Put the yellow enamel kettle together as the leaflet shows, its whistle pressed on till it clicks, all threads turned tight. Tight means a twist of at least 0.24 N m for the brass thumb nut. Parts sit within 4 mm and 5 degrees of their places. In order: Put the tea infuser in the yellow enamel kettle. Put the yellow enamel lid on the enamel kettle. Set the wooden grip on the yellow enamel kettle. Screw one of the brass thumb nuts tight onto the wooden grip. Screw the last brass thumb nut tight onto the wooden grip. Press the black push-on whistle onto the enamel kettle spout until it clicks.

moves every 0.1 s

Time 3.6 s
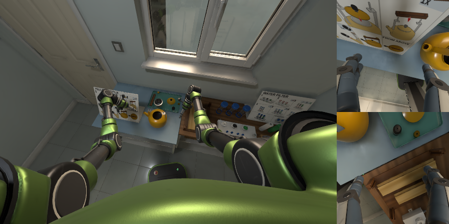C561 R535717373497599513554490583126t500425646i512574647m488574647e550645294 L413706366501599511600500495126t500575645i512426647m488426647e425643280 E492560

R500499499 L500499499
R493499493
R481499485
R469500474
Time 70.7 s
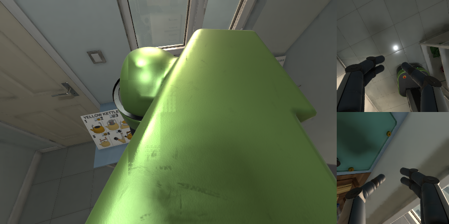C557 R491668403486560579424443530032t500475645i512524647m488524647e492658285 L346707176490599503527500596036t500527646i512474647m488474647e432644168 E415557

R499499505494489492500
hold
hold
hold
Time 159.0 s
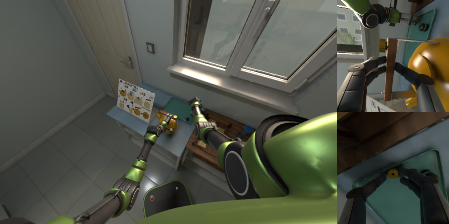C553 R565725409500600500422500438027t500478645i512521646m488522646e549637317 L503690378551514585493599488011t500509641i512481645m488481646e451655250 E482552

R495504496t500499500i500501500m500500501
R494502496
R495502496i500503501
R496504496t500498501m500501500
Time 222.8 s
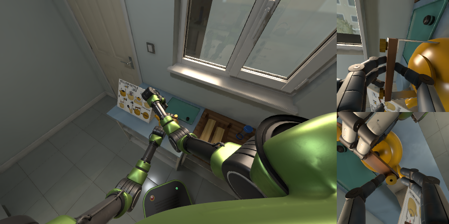C553 R485683386501600499413500451033t500474646i512524647m488524647e515639306 L504690378536515592495599486011t500509641i512481646m488481646e454655250 E482552

Re499513502 Le500514502
Re499513502 Le500515501
R500500500e499511502 L500504500e500512502
hold
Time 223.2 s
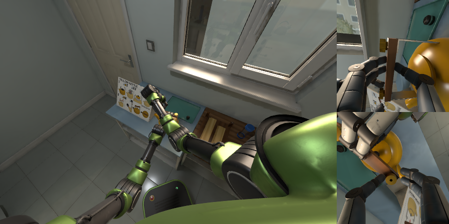C553 R485677386501600499413500451033t500474646i512524647m488524647e515638307 L505685378536515592495599486011t500509641i512481646m488481646e453655249 E482552

R501500499
hold
hold
hold
R501493502
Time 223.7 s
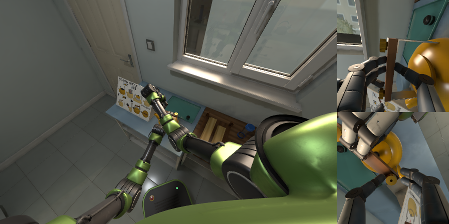C553 R485677386501600499413500451033t500474646i512524647m488524647e515638307 L505684378536515592495599486011t500509641i512481646m488481646e453655249 E482552

R501485504501501501500t500496500i500504500m500504500
R503480510501504503500t500491500i500509500m500509500
R506481516502508506500
R509486524503512509500
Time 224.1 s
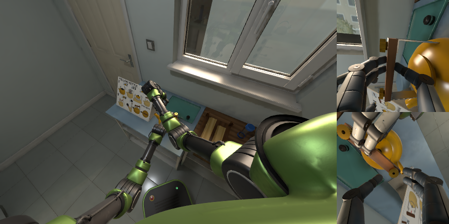C553 R485672388499600500411499454043t500469646i512529647m488529647e515636310 L505684378536515592495599486011t500509641i512481646m488481646e454655249 E482552

R510492529503514511500
R512496532504516513500
R512497534504517513500
R513498534505517514500
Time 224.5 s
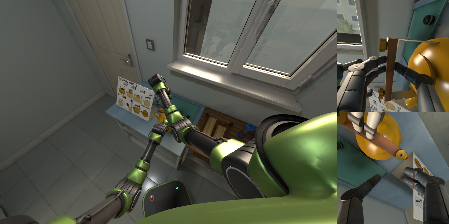C553 R489669400483598507405486473050t500466646i512533647m488533647e518632316 L505684378536515592495599486011t500509641i512481646m488481646e453655249 E482552

R512498533505517514500
R512498530504517513500
R513498526504518513500
R514499519503518512500
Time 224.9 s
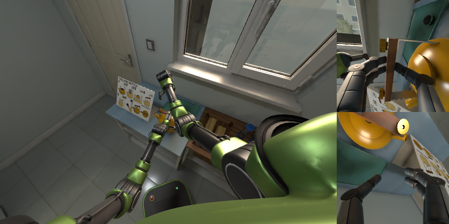C553 R493668411471595515404473490050t500466646i512533647m488533647e523628322 L504684378536515592495599486011t500509641i512481646m488481646e453655249 E482552

R514500513503519512500
R514500507502519511500
R515500503501519511500
R515500501501519511500
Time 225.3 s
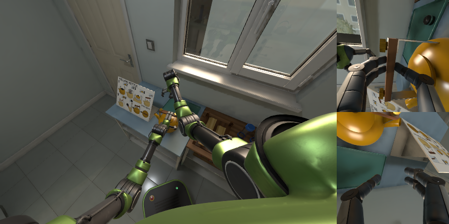C553 R498668416462588528411457514050t500466646i512533647m488533647e528630322 L504684378536515592495599486011t500509641i512481646m488481646e453655249 E482552

R515501500501519512500
R515500500501519512500
R515500500501519511500
R514500501500519511500
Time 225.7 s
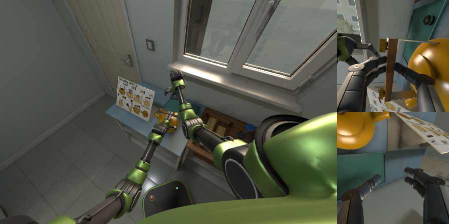C553 R503668416458583537422446531050t500466646i512533647m488533647e533634319 L504684378536515592495599486011t500509641i512481646m488481646e453655249 E482552

R514501501500519511500
R514500501499519511500
R514500500499519510500
R514500500498519510500
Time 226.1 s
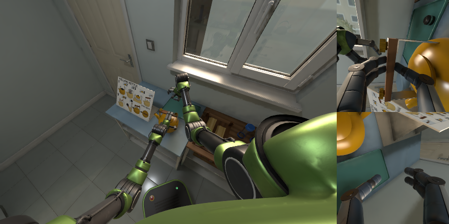C553 R508668417458577549442436550050t500466646i512533647m488533647e537637317 L504684378536515592495599486011t500509641i512481646m488481646e453655249 E482552

R513500501497519510500
R513500501497519510500
R513500501497519510500
R513500500498519510500
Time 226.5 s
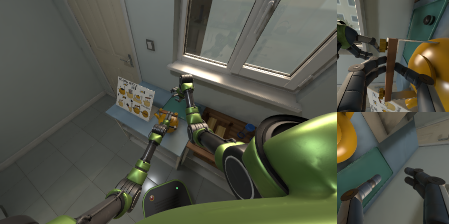C553 R513668417461573556464432564050t500466646i512533647m488533647e540639315 L504684378536515592495599486011t500509641i512481646m488481646e453655249 E482552

R513500501498520510500
R513500501497520510500
R513500501496519510500
R513500501495519510500
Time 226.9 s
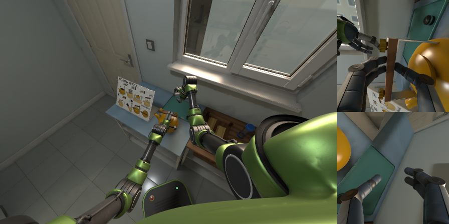C553 R518668418467571562490432572050t500466646i512533647m488533647e542640313 L504684378536515592495599486011t500509641i512481646m488481646e453655249 E482552

R512499501495519510500
R512499501495519510500
R513499501494518510500 Lt500482489i500520493
R513499502494518510500
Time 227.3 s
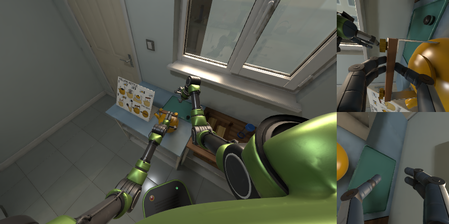C553 R523668419473571565516437576050t500466646i512533647m488533647e545641313 L504684378536515592495599486011t500509641i512481646m488481646e453655249 E482552

R513499502494518510500
R513500501494519510500
R512500500493519510500
R513502499493518510500
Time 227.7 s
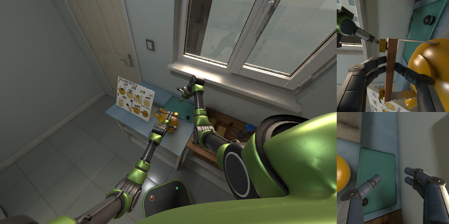C553 R527668419479573565538445575050t500466646i512533647m488533647e547641313 L504684378536515592495599486011t500509641i512481646m488481646e453655249 E482552

R513504497493518510500
R514511491493518510500
R515516484492518510500
R516523479491517510500
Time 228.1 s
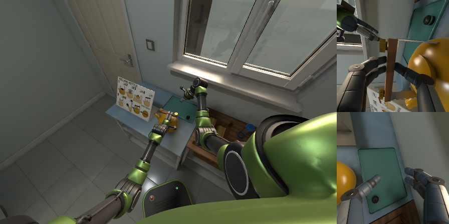C553 R532671418484577562560458568050t500466646i512533647m488533647e550643310 L504684378536515592495599486011t500509641i512481646m488481646e453655249 E482552

R516526476491516511500
R517528473491516511500
R517528473491517511500
R517528473490517511500
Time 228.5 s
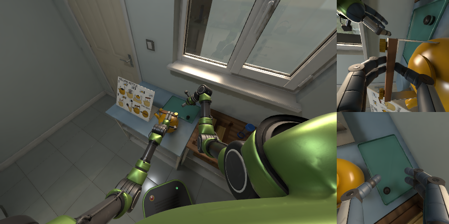C553 R539682408486582555580477555050t500466646i512533647m488533647e552648302 L504684378536515592495599486011t500509641i512481646m488481646e453655249 E482552

R517529474490517511500
R516530474491516510500
R515532476492514509500
R512534480493511508500
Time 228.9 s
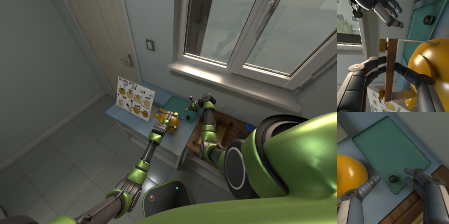C553 R545693398485586548592493539050t500466646i512533647m488533647e554652294 L504684378536515592495599486011t500509641i512481646m488481646e453655249 E482552

R509535486495508506500
R504530492497505503500
R502523496
R500514499500501500500
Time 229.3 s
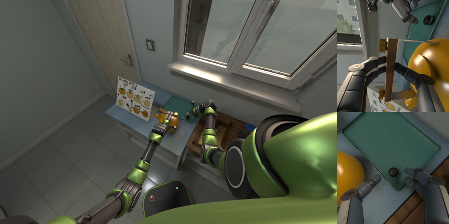C553 R547703395484588545595500533050t500466646i512533647m488533647e555653291 L504684379536515592495599486011t500509641i512481646m488481646e453655249 E482552

R500507499
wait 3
R499500500
hold
hold
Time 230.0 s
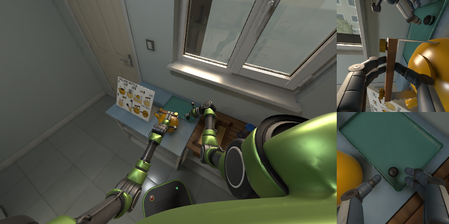C553 R548706395484588545595500532050t500466646i512533647m488533647e555653291 L504684379536515592495599486011t500509641i512481646m488481646e453655249 E482552

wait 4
R499499499
hold
hold
hold
R498509501t500505500i500496500m500496500
R497518503i500495500m500495500
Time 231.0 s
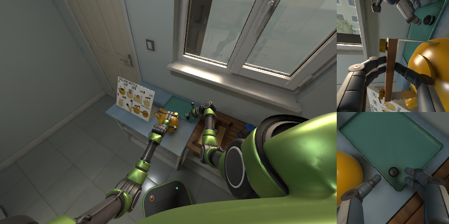C553 R547707395484588546595500532049t500466646i512533647m488533647e555653291 L504684379536515592495599486011t500509641i512481646m488481646e453655249 E482552

R497525504t500505500i500495500m500495500
R497525505t500507498i500495499m500495499
R497523505t500501500i500498500m500498500
R498519504
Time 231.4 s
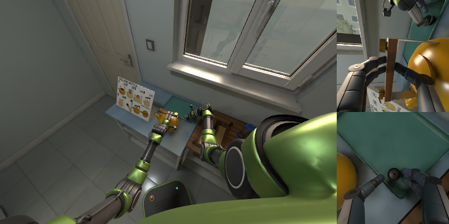C553 R546716397484588545595500532037t500473645i512527646m488527646e555652294 L504684379536515592495599486011t500509641i512481646m488481646e453655249 E482552

R498514503
R499509502
R499505501
Lm500520493
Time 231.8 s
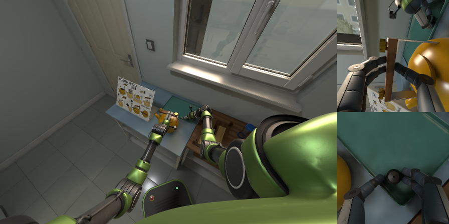C553 R546720398484588545595500532039t500471646i512527647m488527647e555651296 L504684378536515592495599486011t500509641i512481646m488481646e453655249 E482552

hold
Rt500505500i500496500m500496500
Rt500512500i500489500m500489500
Rt500507498i500495499m500495499
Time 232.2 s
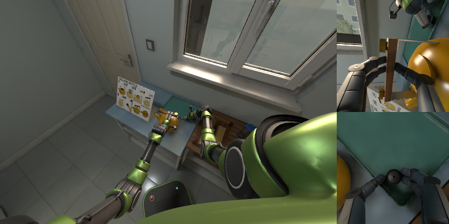C553 R546720398484588545595500532035t500474646i512526647m488525647e555651296 L504684379536515592495599486011t500509641i512481646m488481646e453655249 E482552

Rt500503500i500498500m500497500
Rt500509497i500494498m500493498
Rt500519493i500486495m500485495
Rt500527487i500479492m500479492
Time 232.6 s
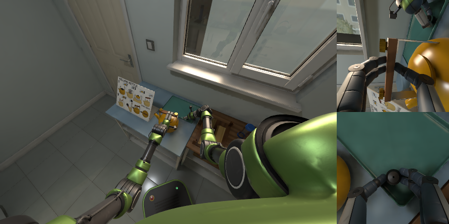C553 R546720398484588545595500532025t500479645i512522646m488522647e555651296 L504684379536515592495599486011t500509641i512481646m488481646e453655249 E482552

Ri500479492m500479492
Rt500524489
Rm500478492
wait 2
R500494499
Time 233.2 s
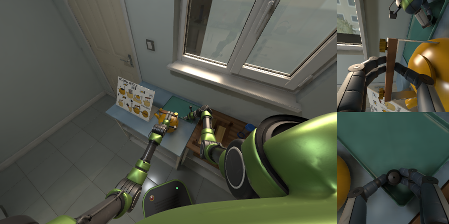C553 R546720398484588545595500532024t500481644i512521646m488522647e555651296 L504684379536515592495599486011t500509641i512481646m488481646e453655249 E482552

R500487497
R501475494
R502464492
R501453493
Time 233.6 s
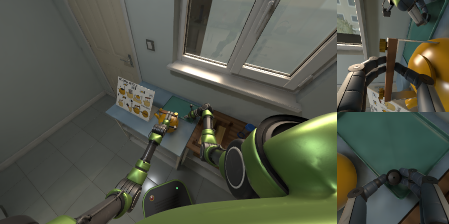C553 R546713396485588546595500532024t500481644i512521646m488522647e555652292 L504684378536515592495599486011t500508641i512481646m488481646e453655249 E482552

R498447495500500499500
R490445502499500497500
R481447508498499495500
R471451516497499493500
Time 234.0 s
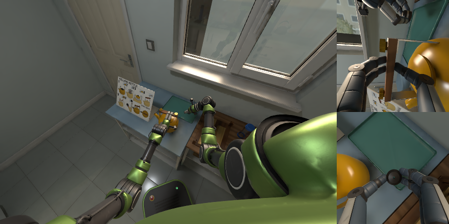C553 R544694396487589545595497532024t500481644i512521646m488522647e553652293 L504684379536515592495599486011t500509641i512481646m488481646e453655250 E482552

R464454520496499492500
R458458522496499491500
R455462521496498490500
R450470516495498489500
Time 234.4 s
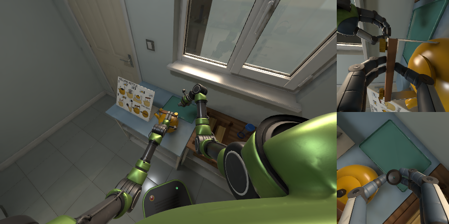C553 R532680403495591541594490534024t500481644i512521646m488522647e548647304 L504684379536515592495599486011t500508641i512481646m488481646e453655249 E482552

R445479511494498487500
R440488505494498486500
R437494502494498485500
R435497498494497485500
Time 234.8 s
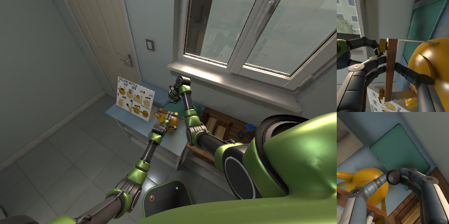C553 R510673407512594533589475538024t500481644i512521646m488522647e536639313 L504684378536515592495599486011t500508641i512481646m488481646e453655249 E482552

R436497495494497485500
R438494489494498486500
R441491483494498487500
R445490477495498488500
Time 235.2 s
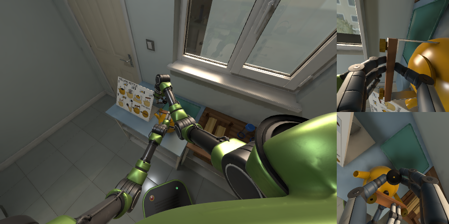C553 R488671404528592526582463543024t500481644i512521646m488522647e520630319 L505684378536515592495599486011t500509641i512481646m488481646e453655249 E482552

R450493474495498488500t500523490i500479492m500478491
R461505476496498491500
R472519482497499493500
R486533489
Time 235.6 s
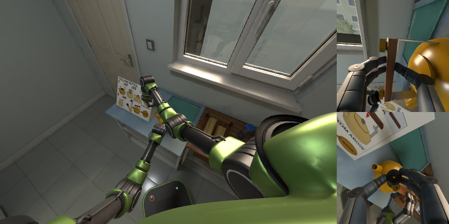C553 R473673396539589522576455547024t500481644i512521646m488522646e510625318 L505684378536515592495599486011t500509641i512481646m488481646e454655249 E482552

R497539494
R503535496
R504525497
R503514498
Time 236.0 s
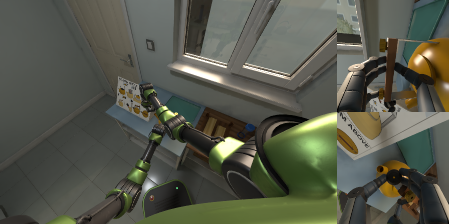C553 R472684394541589521576454547024t500481644i512521646m488522646e509626317 L505684378536515592495599486011t500509641i512481646m488481646e453655249 E482552

hold
hold
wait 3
L499506500
L499507500
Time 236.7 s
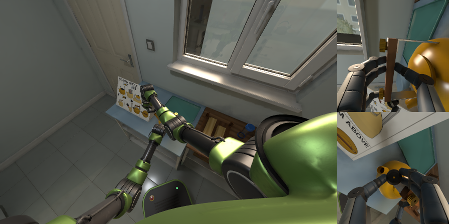C553 R473686394540589522576454547024t500481644i512521646m488522646e510627317 L505684378536515592495599486011t500508640i512480646m488480646e453655249 E482552

L499508500
Rt500522491m500477491
L499508500
L499509500
